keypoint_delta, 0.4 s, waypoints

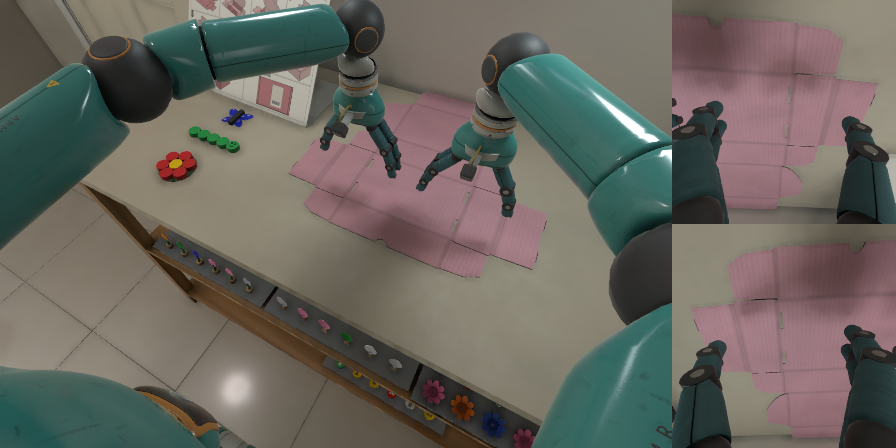R 204 471 394, 0 100 0, -87 0 49, 126, tips 0 -75 146, 12 74 147, -12 74 147. L 23 466 495, 1 100 1, -88 1 48, 126, tips 0 75 145, 12 -74 147, -12 -74 147. Base. Camera 1320, -4 81 58, 100 4 0

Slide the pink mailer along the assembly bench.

R498563500500500501500500501 L500563501498500499497500497 B500500500
